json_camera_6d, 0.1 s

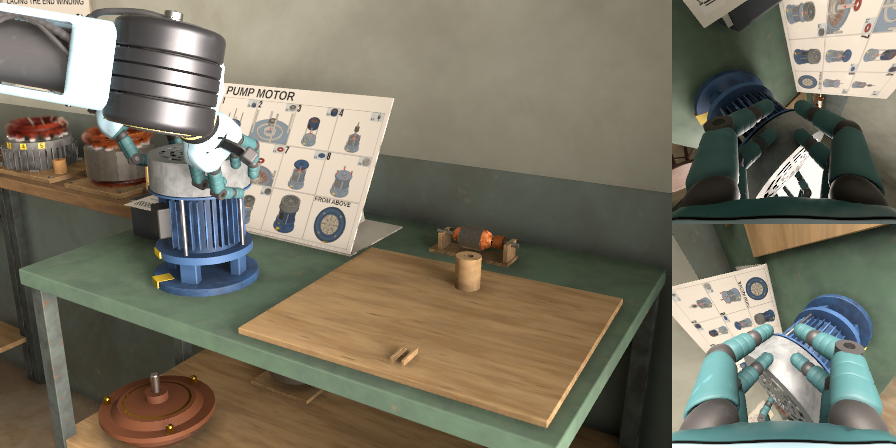R -151 -71 1091, 24 45 86, -54 80 -27, 20, tips 18 -18 131, 19 18 131, -19 15 130, -19 -20 132. L -288 -121 1245, 72 62 33, 58 -79 20, 20, tips 19 18 131, 19 -18 131, -19 -16 131, -19 20 131. Base. Camera 472, -1 -95 -32
{"right": {"position": [-0.151, -0.071, 1.091], "rotation": [0.808, 0.398, -0.434, -0.537, 0.799, -0.268], "gripper": 0.020, "thumb": [0.018, -0.018, 0.131], "index": [0.019, 0.018, 0.131], "middle": [-0.019, 0.015, 0.130], "ring": [-0.019, -0.020, 0.132]}, "left": {"position": [-0.288, -0.121, 1.245], "rotation": [-0.382, -0.044, 0.923, 0.582, -0.787, 0.204], "gripper": 0.020, "thumb": [0.019, 0.018, 0.131], "index": [0.019, -0.018, 0.131], "middle": [-0.019, -0.016, 0.131], "ring": [-0.019, 0.020, 0.131]}, "base": [0.000, 0.000, 0.000]}

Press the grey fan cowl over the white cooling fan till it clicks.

{"right": {"position": [-0.155, -0.066, 1.098], "rotation": [0.809, 0.401, -0.429, -0.538, 0.800, -0.267], "gripper": 0.020, "thumb": [0.018, -0.018, 0.131], "index": [0.019, 0.019, 0.131], "middle": [-0.019, 0.017, 0.132], "ring": [-0.019, -0.016, 0.131]}, "left": {"position": [-0.284, -0.112, 1.242], "rotation": [-0.373, -0.044, 0.927, 0.591, -0.781, 0.200], "gripper": 0.020, "thumb": [0.019, 0.018, 0.131], "index": [0.019, -0.018, 0.131], "middle": [-0.019, -0.020, 0.132], "ring": [-0.019, 0.018, 0.131]}, "base": [0.000, 0.000, 0.000]}
